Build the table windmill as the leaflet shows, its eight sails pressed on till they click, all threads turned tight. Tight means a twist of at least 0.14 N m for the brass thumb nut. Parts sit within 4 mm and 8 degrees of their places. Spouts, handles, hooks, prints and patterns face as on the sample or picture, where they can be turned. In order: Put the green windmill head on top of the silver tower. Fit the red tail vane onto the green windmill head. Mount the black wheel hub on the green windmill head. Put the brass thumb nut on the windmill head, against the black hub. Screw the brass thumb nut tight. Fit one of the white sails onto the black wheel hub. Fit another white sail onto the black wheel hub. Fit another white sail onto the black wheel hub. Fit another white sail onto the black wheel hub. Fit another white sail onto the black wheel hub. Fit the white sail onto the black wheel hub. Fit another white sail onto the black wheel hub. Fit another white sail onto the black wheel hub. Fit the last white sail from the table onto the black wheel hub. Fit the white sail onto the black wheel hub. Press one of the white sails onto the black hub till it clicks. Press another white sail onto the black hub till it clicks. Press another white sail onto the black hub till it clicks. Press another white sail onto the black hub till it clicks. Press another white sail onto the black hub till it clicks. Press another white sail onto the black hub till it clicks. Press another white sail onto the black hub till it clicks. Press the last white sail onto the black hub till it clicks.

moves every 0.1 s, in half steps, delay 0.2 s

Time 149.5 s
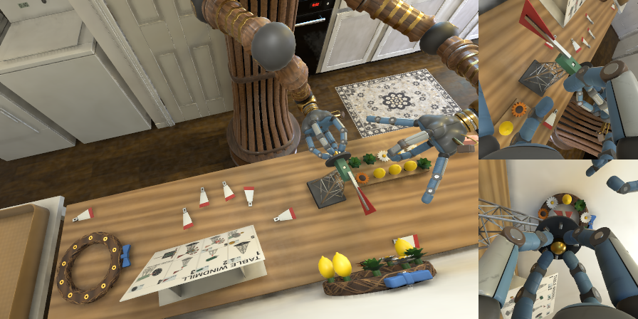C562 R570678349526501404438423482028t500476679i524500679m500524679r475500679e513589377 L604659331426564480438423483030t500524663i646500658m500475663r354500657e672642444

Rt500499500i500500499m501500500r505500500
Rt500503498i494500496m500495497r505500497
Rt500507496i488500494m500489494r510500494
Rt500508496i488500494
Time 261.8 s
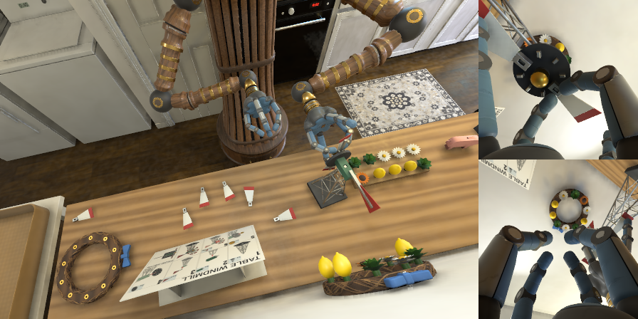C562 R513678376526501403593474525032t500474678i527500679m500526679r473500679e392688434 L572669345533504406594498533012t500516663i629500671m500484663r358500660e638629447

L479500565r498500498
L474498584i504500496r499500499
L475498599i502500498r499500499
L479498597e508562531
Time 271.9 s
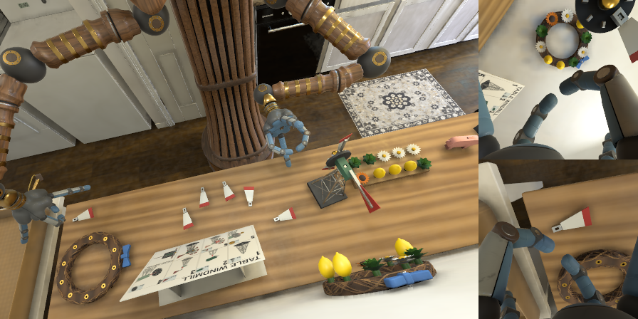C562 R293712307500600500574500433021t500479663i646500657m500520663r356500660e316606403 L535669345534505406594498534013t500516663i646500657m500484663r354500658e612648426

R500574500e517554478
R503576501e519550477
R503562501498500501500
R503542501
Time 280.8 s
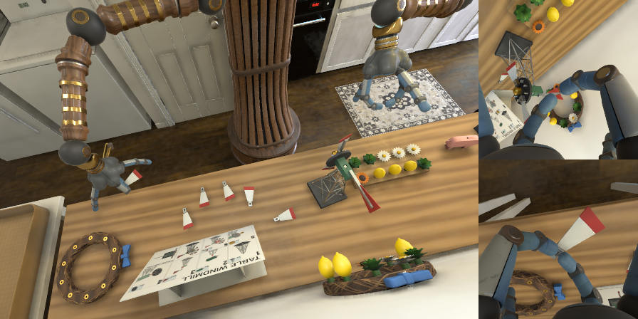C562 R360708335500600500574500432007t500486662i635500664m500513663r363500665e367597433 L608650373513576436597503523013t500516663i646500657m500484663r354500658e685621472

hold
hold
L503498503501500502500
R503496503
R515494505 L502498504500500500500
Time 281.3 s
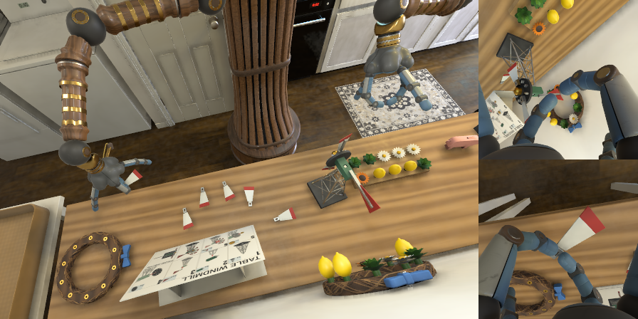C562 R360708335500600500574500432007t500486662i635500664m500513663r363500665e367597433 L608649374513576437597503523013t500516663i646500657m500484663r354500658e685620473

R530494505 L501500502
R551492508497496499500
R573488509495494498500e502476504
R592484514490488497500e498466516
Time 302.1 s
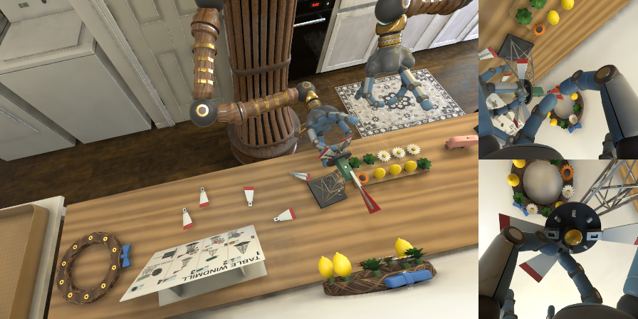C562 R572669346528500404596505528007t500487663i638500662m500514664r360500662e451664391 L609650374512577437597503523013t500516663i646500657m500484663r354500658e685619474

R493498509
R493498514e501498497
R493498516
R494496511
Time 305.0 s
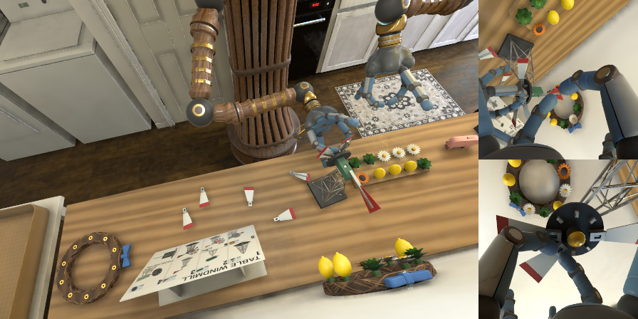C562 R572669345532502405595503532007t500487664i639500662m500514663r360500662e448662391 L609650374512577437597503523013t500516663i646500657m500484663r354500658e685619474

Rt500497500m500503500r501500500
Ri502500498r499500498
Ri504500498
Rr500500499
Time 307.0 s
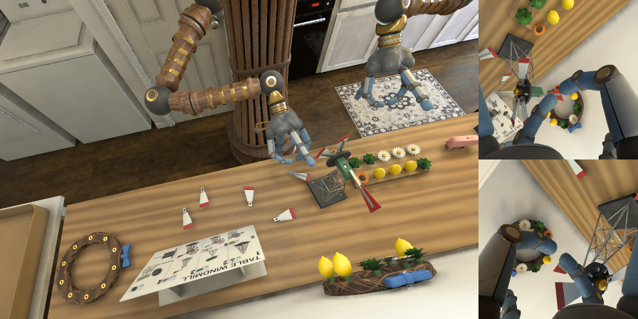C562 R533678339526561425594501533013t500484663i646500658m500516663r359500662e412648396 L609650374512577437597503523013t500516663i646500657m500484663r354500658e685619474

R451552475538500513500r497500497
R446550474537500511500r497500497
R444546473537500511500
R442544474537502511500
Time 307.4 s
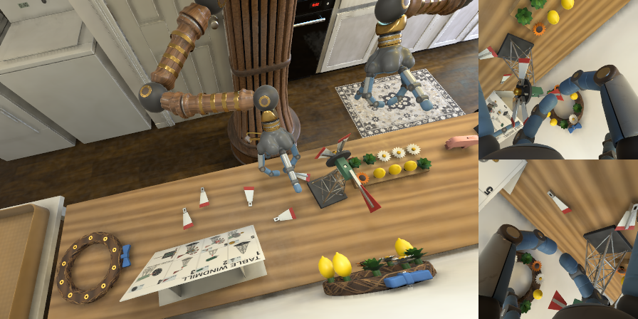C562 R522691334518581445594501533013t500484663i646500658m500516663r362500664e409644397 L609650374512577437597503523013t500516663i646500657m500484663r354500658e685619474

R441540472536502514500r494500495e512480487
R440538470536500514500r494500495e520478481
R442542469535500512500e527484481
R440548470535502512500r495500496
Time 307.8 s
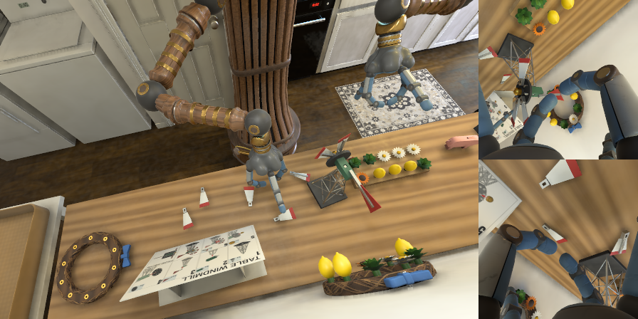C562 R510701328510595469595500532013t500484663i646500658m500516663r363500665e409641396 L609649374512577437597503523013t500516663i646500657m500484663r354500658e685619474

R441552472531502511500r495500496
R452560478521500509500r495500496
R466556486510500504500r496500496
R483540494
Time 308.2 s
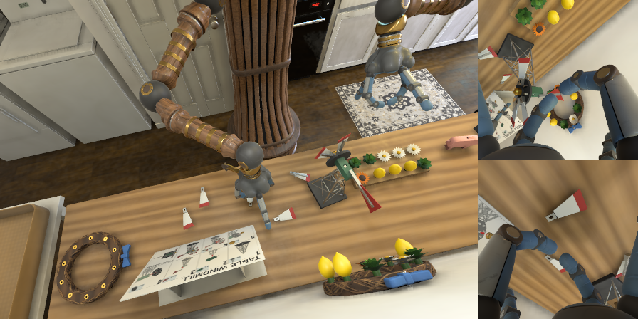C562 R497712322502600495595500532013t500484663i646500658m500516663r358500661e414639392 L609650374512577437597503523013t500516663i646500657m500484663r354500658e685619474

R492522501r497500497
Rr495500496
hold
Rr497500497
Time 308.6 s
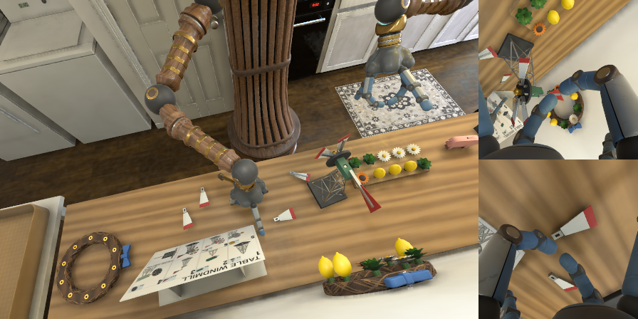C562 R492722320500600500595500532013t500484663i646500658m500516663r358500661e416643393 L609649374512577437597503523013t500516663i646500657m500484663r354500658e685619474

hold
hold
hold
R501498502
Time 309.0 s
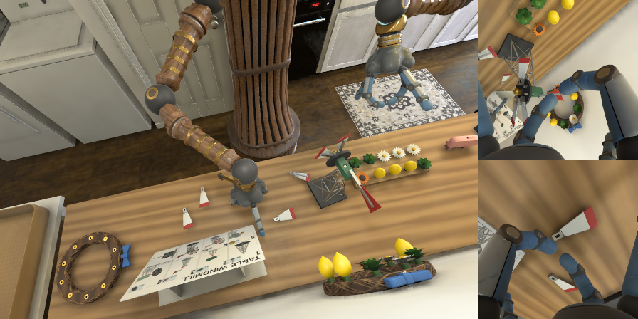C562 R492722320500600500595500532013t500484663i646500658m500516663r354500657e416643393 L609649374512577437597503523013t500516663i646500657m500484663r354500658e685619474

hold
R500498500
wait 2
R499514503t500497500m500503500
R500530504t500496500m500504500e515510494
R500548504t500496500m500504500
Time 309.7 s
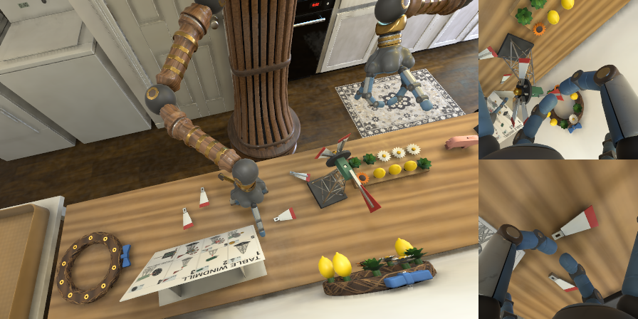C562 R492722320500600500595500532013t500484663i646500658m500516663r354500657e416643392 L609650374512577437597503523013t500516663i646500657m500484663r354500658e685619474

R499554503500500500500
R499546503
R498528501
R499512503500500500500
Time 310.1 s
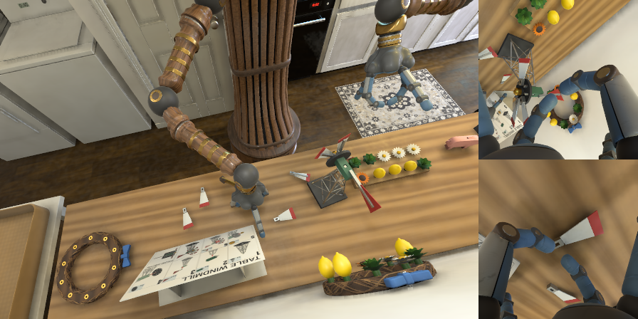C562 R492731320500600500595500532021t500479663i646500658m500520663r354500657e418647393 L609650374512577437597503523013t500516663i646500657m500484663r354500658e685619474

hold
hold
hold
Rt500503500m500497500
Rt500505500m500495500
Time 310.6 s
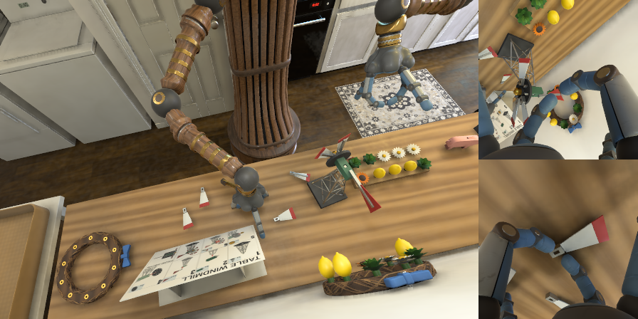C562 R492735320500600500595500532021t500479663i646500658m500521663r354500657e419649394 L609649374512577437597503523013t500516663i646500657m500484663r354500658e685619474

Rt500505500
Rt500505500m500495500
Rt500505500m500495500
Rt500505500m500495500
Rt500502498m500497498r501500501
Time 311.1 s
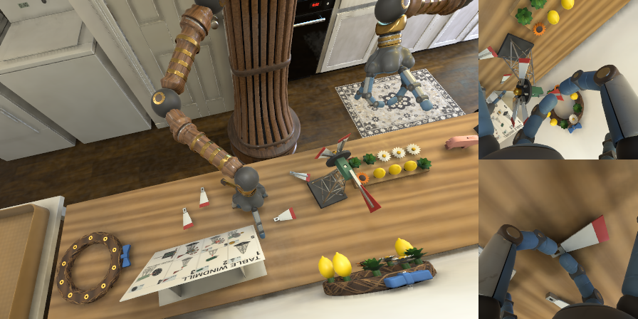C562 R492735320500600500595500532011t500485663i646500658m500516663r354500657e419649394 L609650374512577437597503523013t500516663i646500657m500484663r354500658e685619474

Rt500503496i497500503m500494495r505500505
Rt500505494i493500506m499491492r507500506
Rt500504497i492500506m499494495r508500506
Rt500503498i492500506m499495496r508500506
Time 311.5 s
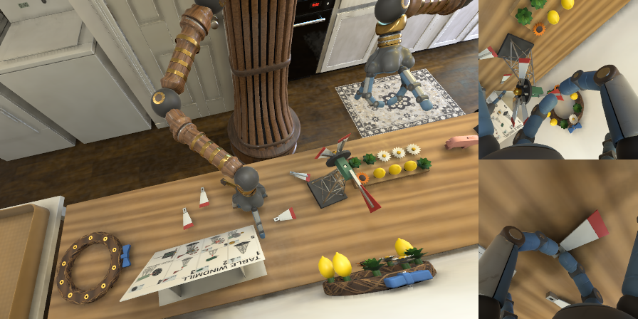C562 R492735320500600500595500532008t500486663i646500658m500514663r355500658e419649393 L609650374512577437597503523013t500516663i646500657m500484663r354500658e685619474

Ri492500506r508500506
Rt500504497i492500505m499493495r508500505
Rt500505497i492500505m499492495r508500505
Ri492500505r508500505
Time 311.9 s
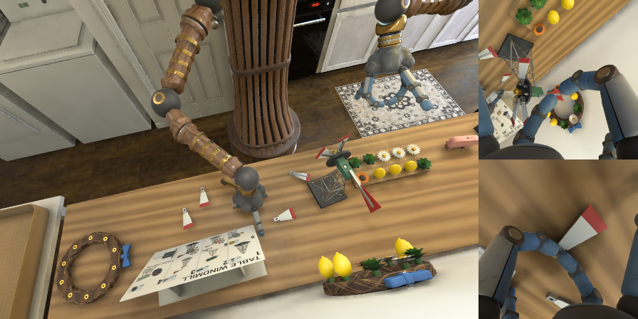C562 R492735320500600500595500532007t500487662i636500666m500514662r365500666e419649393 L609650374512577437597503523013t500516663i646500657m500484663r354500658e685619474

Ri502500498r498500498
Ri502500498r498500498
Ri502500498r498500498
Ri502500498r498500498
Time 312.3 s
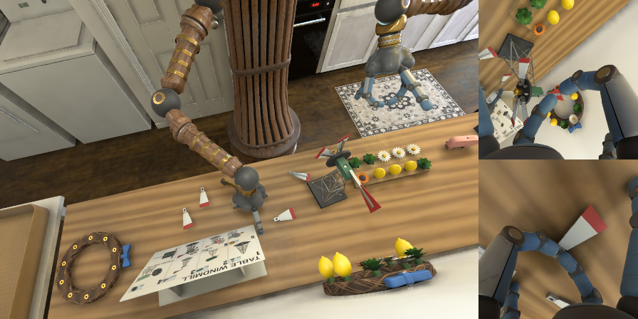C562 R492735320500600500595500532007t500487663i628500671m500514663r372500671e419649394 L609649374512577437597503523013t500516663i646500657m500484663r354500658e685619474

hold
hold
Ri503500498r497500498
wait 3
R499488503
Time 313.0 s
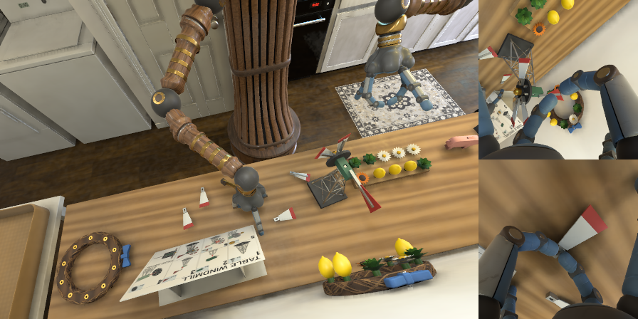C562 R492735320500600500595500532007t500487663i633500666m500514663r367500666e419649393 L609649374512577437597503523013t500516663i646500657m500484663r354500658e685619474

R502474504
R507452508497498499500
R515436516493496499500e485470495
R526430528485490495500
R536434535475486493500
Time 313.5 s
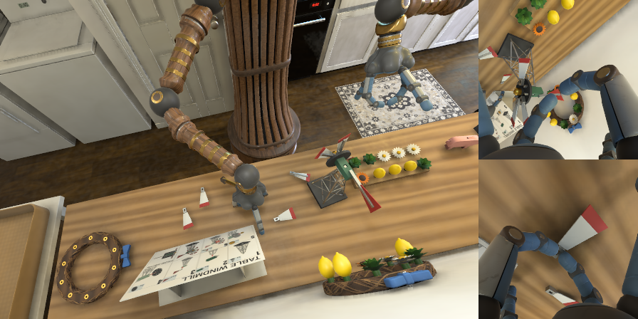C562 R493730321500600500594500533007t500487663i633500666m500514663r367500666e418647393 L609650374512577437597503523013t500516663i646500657m500484663r354500658e685619474

R540446540471484492500
R540458540469484493500
R540470540469484493500
R541474542467482494500
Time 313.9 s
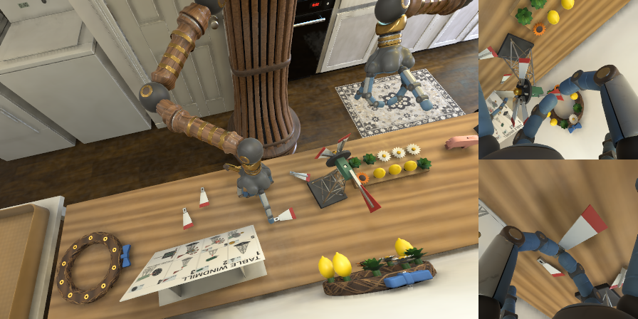C562 R500716327505598483591503541007t500487663i633500666m500514663r367500666e409643396 L609649374512577437597503523013t500516663i646500657m500484663r354500658e685619474

R545476542468482496500
R545478542468484496500e493510509
R544480545466486496500e497512508
R542480546467486498500
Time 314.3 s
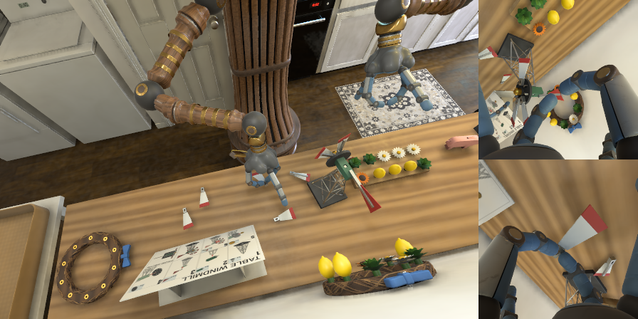C562 R510710335512591460585511551007t500487663i633500666m500514663r367500666e404645400 L609649374512577437597503523013t500516663i646500657m500484663r354500658e685619474

R543482547467486498500
R537482550465486499500
R521486552466488501500
R509490550466488501500
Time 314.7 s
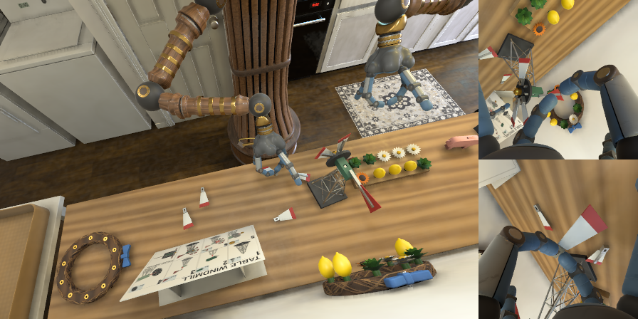C562 R520705344519578440580523556007t500487663i633500666m500514663r367500666e403649402 L609649374512577437597503523013t500516663i646500657m500484663r354500658e685619474

R523484540464488502500
R543476526465490503500
R554472517465492503500
R556474512465492503500
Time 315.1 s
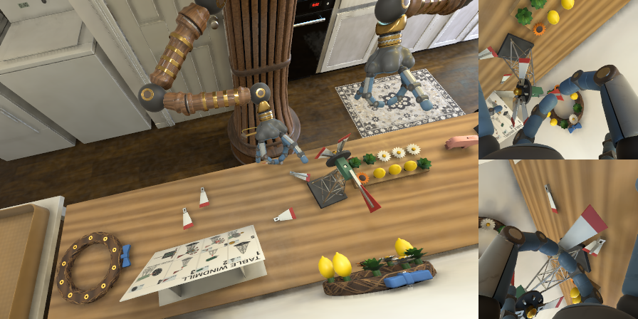C562 R525701353525560424574539555007t500487663i633500666m500514663r367500666e403653404 L609649374512577437597503523013t500516663i646500657m500484663r354500658e685619474

R556474510463494504500
R556474510463494504500
R556476510463494504500e570504470
R556476505464496506500e574502470
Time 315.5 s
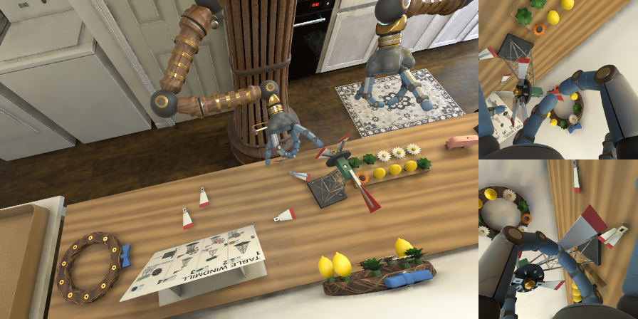C562 R538695355529539412569555547007t500487663i633500666m500514663r367500666e415657399 L609650374512577437597503523013t500516663i646500657m500484663r354500658e685619474

R560474499464498506500
R564474493465498505500
R563474481474498504500
R557478470484498502500
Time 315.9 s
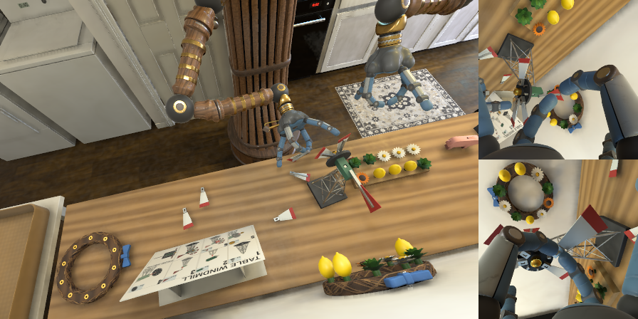C562 R551689356530515406565569532007t500487663i633500666m500514663r367500666e431658393 L609649374512577437597503523013t500516663i646500657m500484663r354500658e685619474

R537486470491500499500
R517492478
R502496488
R497498497
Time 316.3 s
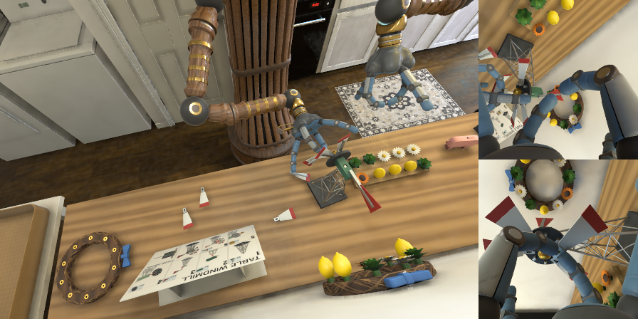C562 R563684350531502405564574522007t500487663i633500666m500514663r367500666e444658389 L609650374512577437597503523013t500516663i646500657m500484663r354500658e685619474

hold
hold
hold
hold
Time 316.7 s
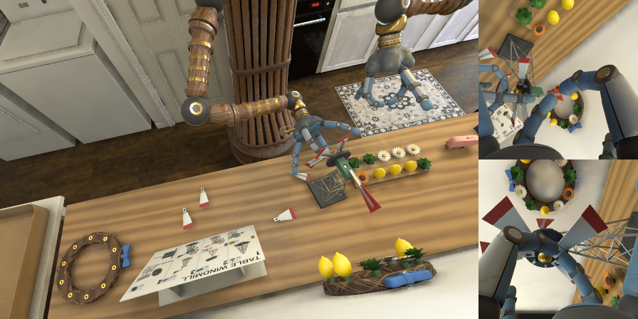C562 R564684348531502405564574522007t500487663i633500666m500514663r367500666e444658389 L609650374512577437597503523013t500516663i646500657m500484663r354500658e685619474

hold
R496498502
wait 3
R500500496499498498500
R502500488498498494500
R504500483497498493500
R504500483498498494500
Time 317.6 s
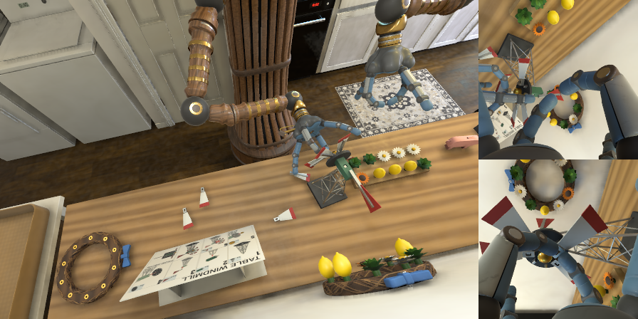C562 R564684348531502405564573522007t500487663i633500666m500514663r367500666e444658389 L609650374512577437597503523013t500516663i646500657m500484663r354500658e685619474

R505498485
R504498488501498497500
R501498493501500493500
R500500500504500488500
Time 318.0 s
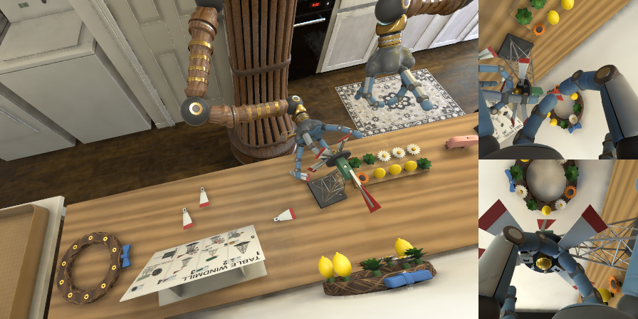C562 R565684344532499405567571522007t500487663i633500666m500514663r367500666e444658389 L609650374512577437597503523013t500516663i646500657m500484663r354500658e685619474

R502504506507500480500e502520510
R504504505510500472500
R506504504511500468500
R506504504510500466500
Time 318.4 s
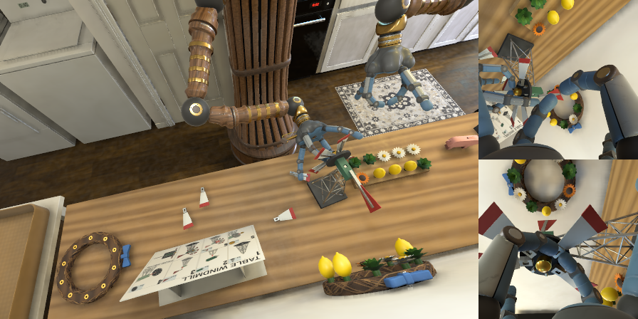C562 R566685343532499405573564524007t500487663i633500666m500514663r367500666e444661391 L609650374512577437597503523013t500516663i646500657m500484663r354500658e685619474

R506504504512498465500
R506502504512500465500
R507502506510500466500e506530519
R507502506511500468500
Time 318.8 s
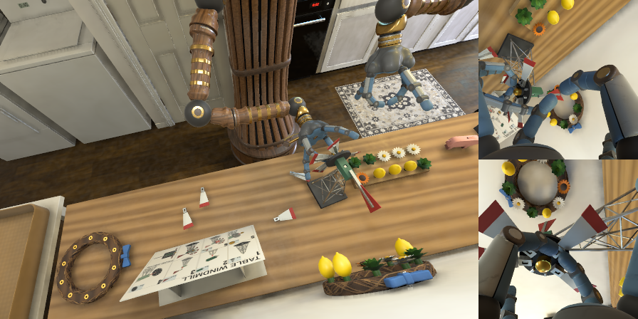C562 R568686344532499405586541529007t500487663i633500666m500514663r367500666e444669396 L609650374512577437597503523013t500516663i646500657m500484663r354500658e685619474

R506500504511498468500
R506500504510498470500
R504498505507500475500
R502498504504500483500
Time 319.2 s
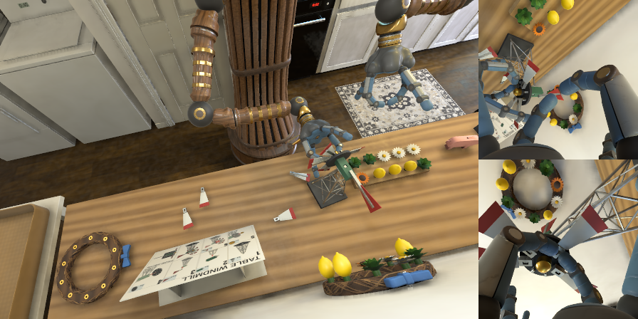C562 R570687344532499405594515532007t500487663i633500666m500514663r367500666e444676400 L609650374512577437597503523013t500516663i646500657m500484663r354500658e685619474

R501500502503500492500
R498498501501500497500
hold
hold
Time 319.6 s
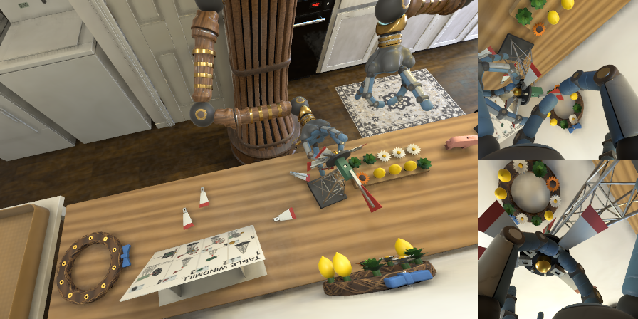C562 R571687345532499405595501532007t500487663i633500666m500514663r367500666e445680403 L609650374512577437597503523013t500516663i646500657m500484663r354500658e685619474

hold
R499498503502500495500
R502498504504500488500
R504498505507500480500
R505498507508500473500e510522515
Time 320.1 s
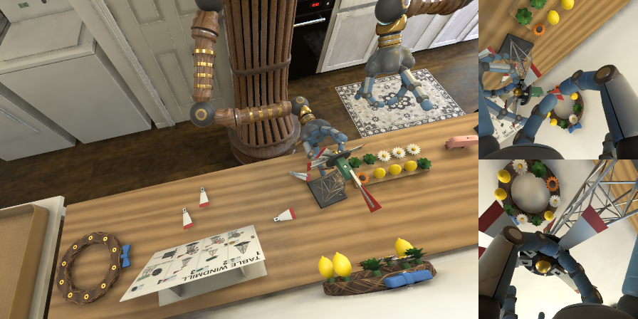C562 R572687345532499405595499532007t500487663i633500666m500514663r367500666e445680404 L609650374512577437597503523013t500516663i646500657m500484663r354500658e685619474

R507496506511502468500e511524517
R507496506511500468500
R507494506511500468500
R506494504512500467500
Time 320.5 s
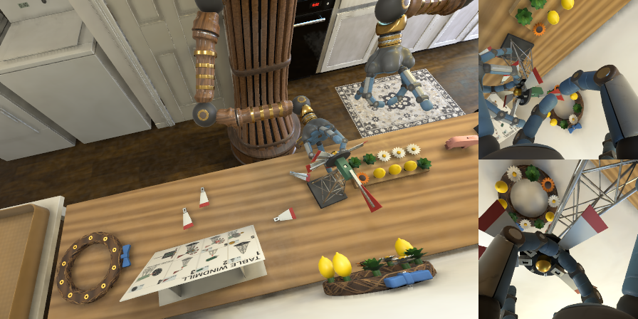C562 R573687346531500405593479531007t500487663i633500666m500514663r367500666e447685407 L609650374512577437597503523013t500516663i646500657m500484663r354500658e685619474

R506494504512500465500
R504494505510500466500
R505494507511500468500e515520520
R506492504511502468500e516518517
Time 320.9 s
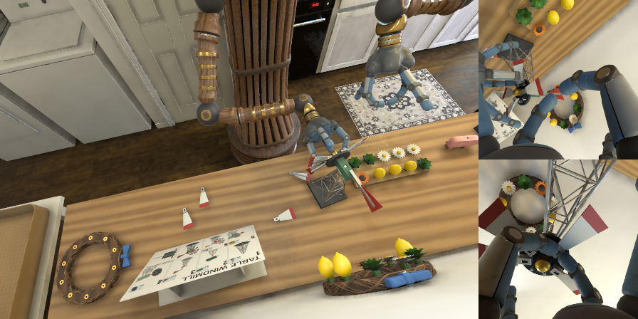C562 R575686346531501405584453527007t500487663i633500666m500514663r367500666e449691413 L609650374512577437597503523013t500516663i646500657m500484663r354500658e685619474

R506490504511500468500e515518522
R504490505511500468500e513520523
R504490505510500466500e513518523
R504490505510500466500e515518522
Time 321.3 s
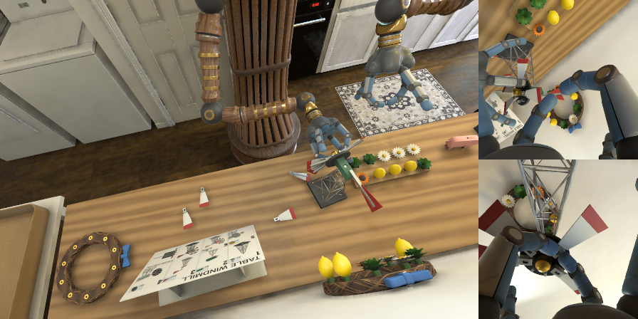C562 R577684347531501405570432522007t500487663i633500666m500514663r367500666e452696418 L609650374512577437597503523013t500516663i646500657m500484663r354500658e685619473

R502490504511500468500e513516521
R502492504510500472500e512516519
R501492502508500477500e510510513
R499494503505500485500
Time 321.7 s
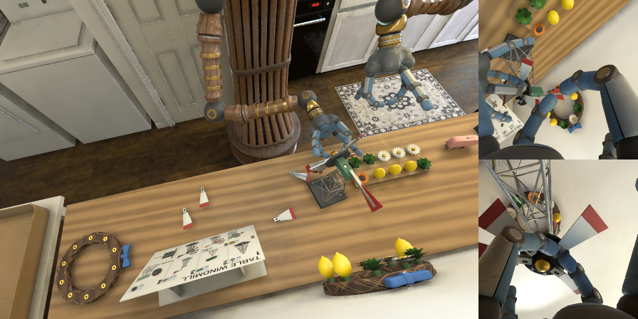C562 R578683347531501405550415515007t500487663i633500666m500514663r367500666e454700423 L609650374512577437597503523013t500516663i646500657m500484663r354500658e685619473

R499496503501500493500
hold
hold
Rt500504497i502500498m499493496r498500498
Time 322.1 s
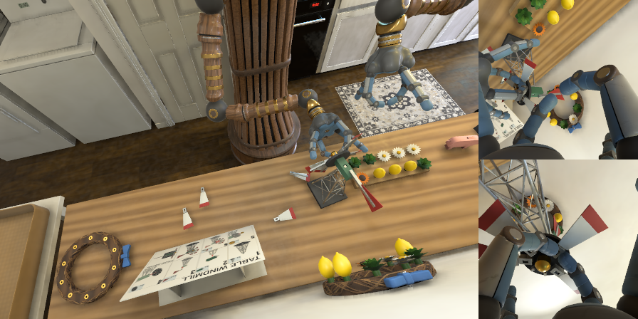C562 R579682348531502405539409511007t500487663i633500666m500514663r367500666e456702426 L609650374512577437597503523013t500516663i646500657m500484663r354500658e685619473

Rt500502499i501500499m500497498r499500499
R496498502501500497500t500499500i499500500m500501500r501500500
Ri499500501r501500501
R496498502500500500500t500498500m500503500
Rt500498500
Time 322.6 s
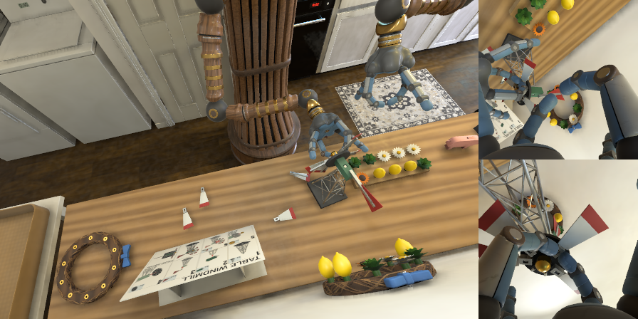C562 R579682348531502405538408511007t500486663i633500666m500514663r367500666e456702426 L609650374512577437597503523013t500516663i646500657m500484663r354500658e685619473

R499498503t500498500i505500497r495500497
Ri509500494r491500494
Ri509500494r491500494
R494498511i507500495r493500495
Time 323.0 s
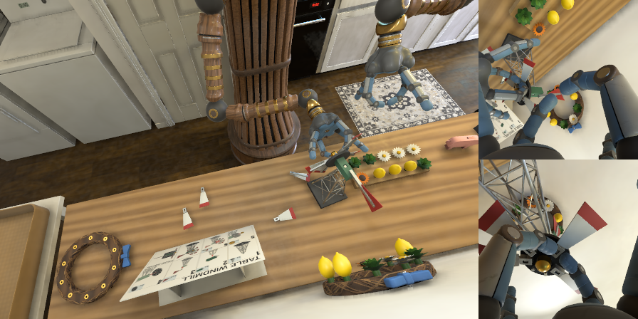C562 R579682348531502405539408511012t500484663i636500665m500516663r364500665e456702426 L609650374512577437597503523013t500516663i646500657m500484663r354500658e685619473

R489498522i504500497r496500497
R485504538506498500500r497500498
R484512552513496501500i501500499e487512520
R486518551525494503500
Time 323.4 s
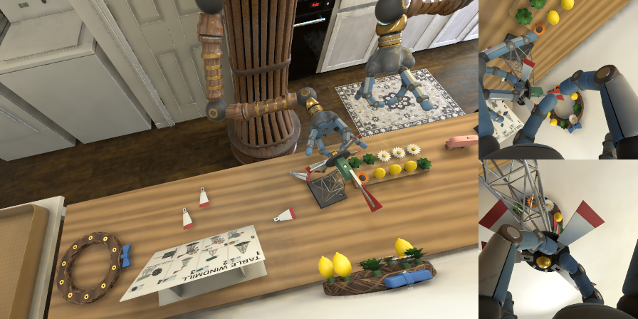C562 R578682351531503405539408510013t500484663i645500658m500516663r355500658e455703427 L609650374512577437597503523013t500516663i646500657m500484663r354500658e685619473

R489522541532494504500
R491526532536492505500
R496530527536492505500
R499532524536494505500e510496492
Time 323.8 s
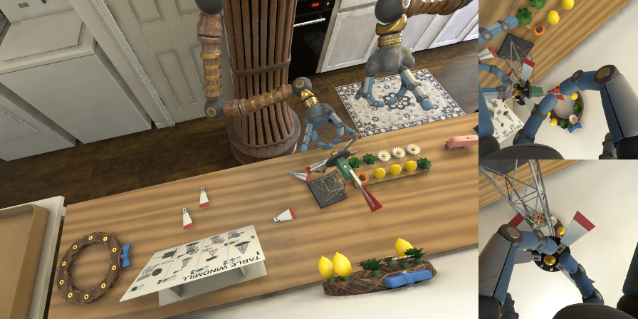C562 R575687361535522409541409494013t500484663i645500658m500516663r354500657e452706432 L609649374512577437597503523013t500516663i646500657m500484663r354500658e685619474

R502534521538494504500
R500536517539494506500
R500536517537494507500
R499534520536494505500
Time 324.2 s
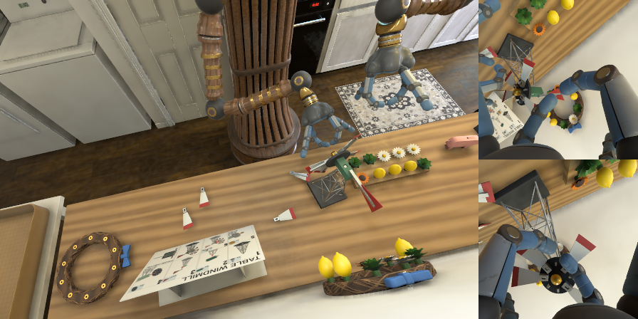C562 R576696366539547421545415471013t500484663i646500658m500516663r354500658e454706432 L609650374512577437597503523013t500516663i646500657m500484663r354500658e685619473

R500534522536494505500e513488480
R498534522537494507500e514484475
R499532524537494507500e518484475
R510528520537496507500
